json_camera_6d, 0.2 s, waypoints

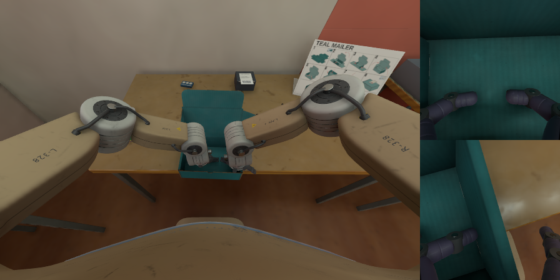R 118 116 669, 14 30 94, 93 28 -22, 86, tips 0 -23 131, 0 79 144. L -32 95 707, 3 22 98, 100 3 -4, 34, tips 0 28 126, 0 -23 125. Base. Head 0 55. Camera 633, 0 -57 -82
{"right": {"position": [0.118, 0.116, 0.669], "rotation": [0.332, -0.910, 0.246, 0.933, 0.280, -0.225], "gripper": 0.086, "thumb": [0.000, -0.023, 0.131], "index": [0.000, 0.079, 0.144]}, "left": {"position": [-0.032, 0.095, 0.707], "rotation": [0.033, -0.976, 0.217, 0.999, 0.025, -0.037], "gripper": 0.034, "thumb": [0.000, 0.028, 0.126], "index": [0.000, -0.023, 0.125]}, "base": [0.000, 0.000, 0.000], "head": [0.000, 0.961]}

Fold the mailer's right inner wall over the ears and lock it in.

{"right": {"position": [0.121, 0.098, 0.687], "rotation": [0.164, -0.967, 0.195, 0.973, 0.126, -0.192], "gripper": 0.085, "thumb": [0.000, -0.023, 0.130], "index": [0.000, 0.079, 0.144]}, "left": {"position": [-0.036, 0.104, 0.716], "rotation": [0.041, -0.974, 0.221, 0.999, 0.036, -0.026], "gripper": 0.042, "thumb": [0.000, 0.030, 0.130], "index": [0.000, -0.029, 0.130]}, "base": [0.000, 0.000, 0.000], "head": [0.000, 0.961]}
